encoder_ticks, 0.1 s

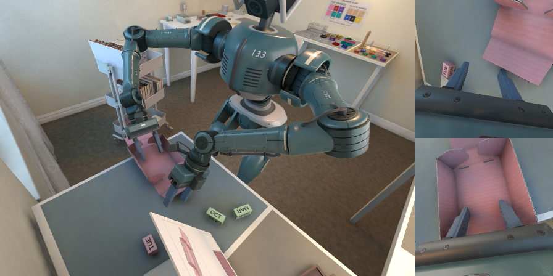R joints 87 43 -110 98 -65 34 -47, 473 -67 797, 8 65 -75, 99 -12 0, 58. L joints 101 37 -121 106 -121 54 -9, 532 153 816, 49 -4 -87, -87 5 -50, 58. Torso joints 313. Base. Camera 736 426 1375, -56 -49 -67, -72 69 9
3035,2534,792,3165,1310,2433,1518,58,3196,2465,668,3259,671,2663,1943,58,313,0,0,2048

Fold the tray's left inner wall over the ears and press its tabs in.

3029,2525,782,3154,1303,2434,1521,58,3196,2464,668,3255,675,2662,1939,58,312,0,0,2048
